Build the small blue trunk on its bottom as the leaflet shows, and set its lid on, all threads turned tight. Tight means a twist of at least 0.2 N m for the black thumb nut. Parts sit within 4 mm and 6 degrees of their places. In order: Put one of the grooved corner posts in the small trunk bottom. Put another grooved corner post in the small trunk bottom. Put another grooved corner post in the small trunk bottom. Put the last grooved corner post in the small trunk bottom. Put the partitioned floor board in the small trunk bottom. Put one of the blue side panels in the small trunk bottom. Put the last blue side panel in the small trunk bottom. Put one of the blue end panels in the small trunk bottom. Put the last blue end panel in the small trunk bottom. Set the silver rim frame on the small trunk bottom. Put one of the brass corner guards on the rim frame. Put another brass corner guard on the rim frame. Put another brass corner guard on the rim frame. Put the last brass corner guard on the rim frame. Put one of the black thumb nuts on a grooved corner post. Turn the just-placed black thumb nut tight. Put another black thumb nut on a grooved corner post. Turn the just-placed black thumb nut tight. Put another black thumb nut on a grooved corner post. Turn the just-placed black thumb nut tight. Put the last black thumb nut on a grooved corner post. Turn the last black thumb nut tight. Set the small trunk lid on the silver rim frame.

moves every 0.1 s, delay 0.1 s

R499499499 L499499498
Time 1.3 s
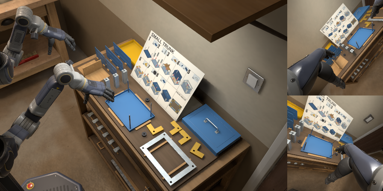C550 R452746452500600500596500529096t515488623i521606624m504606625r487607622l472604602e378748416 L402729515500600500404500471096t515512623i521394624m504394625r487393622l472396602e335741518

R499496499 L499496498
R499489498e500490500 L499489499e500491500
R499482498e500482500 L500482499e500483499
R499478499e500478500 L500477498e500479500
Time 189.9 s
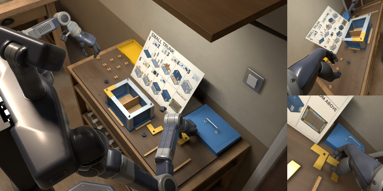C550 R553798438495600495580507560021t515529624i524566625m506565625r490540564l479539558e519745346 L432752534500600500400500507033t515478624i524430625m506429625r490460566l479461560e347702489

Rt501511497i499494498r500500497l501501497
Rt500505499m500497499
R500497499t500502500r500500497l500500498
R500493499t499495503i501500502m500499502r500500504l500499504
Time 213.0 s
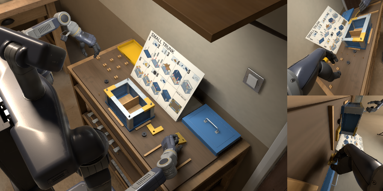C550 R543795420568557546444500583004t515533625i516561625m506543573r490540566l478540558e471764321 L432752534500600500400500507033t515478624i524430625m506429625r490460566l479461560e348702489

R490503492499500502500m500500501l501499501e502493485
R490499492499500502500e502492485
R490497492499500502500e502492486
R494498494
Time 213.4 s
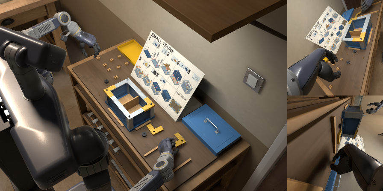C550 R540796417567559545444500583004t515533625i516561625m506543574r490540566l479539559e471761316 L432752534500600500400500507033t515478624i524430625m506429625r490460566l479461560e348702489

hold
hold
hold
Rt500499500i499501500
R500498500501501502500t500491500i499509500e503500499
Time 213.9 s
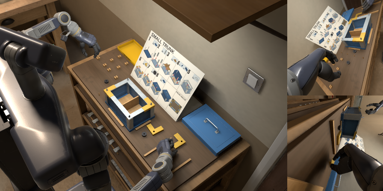C550 R538796416566560545444500583004t515533625i516561625m506543575r490540566l479539559e472760314 L432752534500600500400500507033t515478624i524430625m506429625r490460566l479461560e348702489

R501497502502504506500t500489500i499510500e507498498
R502495504503508511500e513496498
R504493505504511515500i500504500e517494497
R506490507505515519500e518496499
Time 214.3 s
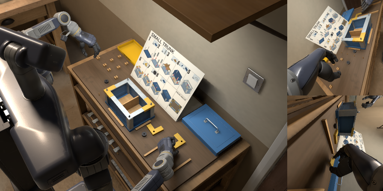C550 R539794418561568541455488588019t515523625i515570625m506543575r490540566l479539559e477759313 L432752534500600500400500507033t515478624i524430625m506429625r490460566l479461560e348702489

R506489509506518522500e508504510
R505489510505520522500e494514523
R505488511504521522500e487519533
R506488511503522521500e487519538
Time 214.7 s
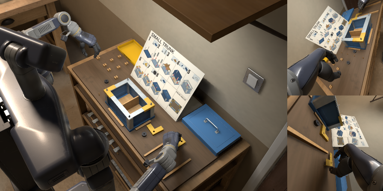C550 R541790422545584530489471595020t515522624i515571625m506543575r490540566l479539559e477763322 L432752534500600500400500507033t515478624i524430625m506429625r490460566l479461560e348702489

R506490510502523520500
R506492509500523519500
R506493508499524519500
R507495509498525518500
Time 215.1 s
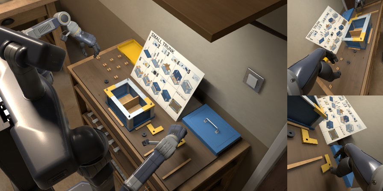C550 R543787426529594519526473593020t515522624i515571625m506543575r490540566l479539559e475767333 L432752534500600500400500507033t515478624i524430625m506429625r490460566l479461560e348702489

R507497510497526516500
R507498510496526515500
R506498510495525515500
R505498509494522512500
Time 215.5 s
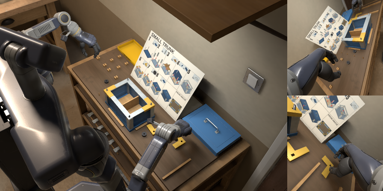C550 R546786431506600504568493573020t515522624i515571625m506543575r490540566l479539559e493764343 L432752534500600500400500507033t515478624i524430625m506429625r490460566l479461560e348702489

R505499508494519509500
R503499505496513506500
R501498502498507503500e512493507
hold
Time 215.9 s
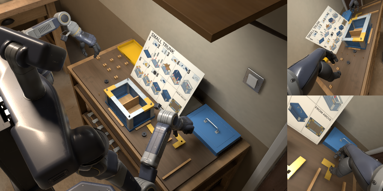C550 R547786433497600497581504558020t515522624i515571625m506543575r490540566l479539559e501760349 L432752534500600500400500507033t515478624i524430625m506429625r490460566l479461560e348702489

hold
R500500499500500501500
R500500499
hold
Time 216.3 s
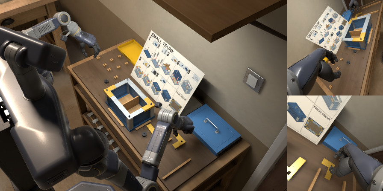C550 R547786433496600497582505557020t515522624i515571625m506543575r490540566l479539559e502759350 L432752534500600500400500507033t515478624i524430625m506429625r490460566l479461560e347702489

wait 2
Rt500499500i500502500
Rt500492501i501511502m499501511
Rt500480501i502522501m498513533
Rt501471499i505526500m499542547
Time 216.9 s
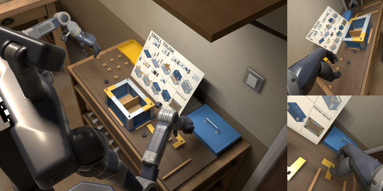C550 R547786433496600497582505557034t514515626i516582627m506544587r490540566l479539559e502759350 L432752534500600500400500507033t515478624i524430625m506429625r490460566l479461560e348702489

Rt501473498i504522498m500555539
Ri506514497m502549518
Rm502527502
Ri503503499m501512499
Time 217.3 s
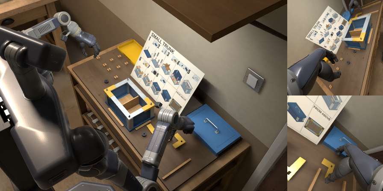C550 R547786433496600497582505557096t515488623i522602625m506602626r490540566l479539559e502759350 L432752534500600500400500507033t515478624i524430625m506429625r490460566l479461560e348702489

hold
hold
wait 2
R500501499t500513501i500493500m500492500
R500502499t500516501i500489500m500488500
